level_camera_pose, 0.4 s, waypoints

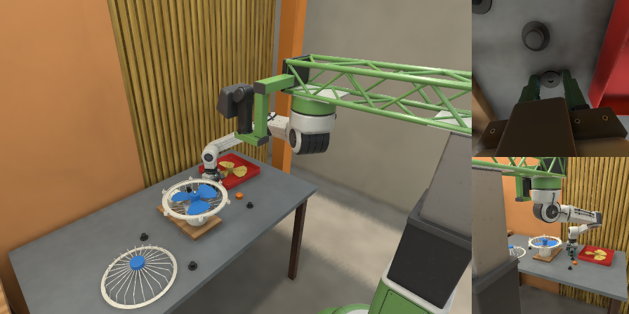R -133 860 1198, 0 100 0, 59 0 81, 40. Base. Camera 873, 0 48 88, 100 1 0
R467715549500600500559500581040 B500500500

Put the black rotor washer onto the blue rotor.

R467715549500600500559500581000
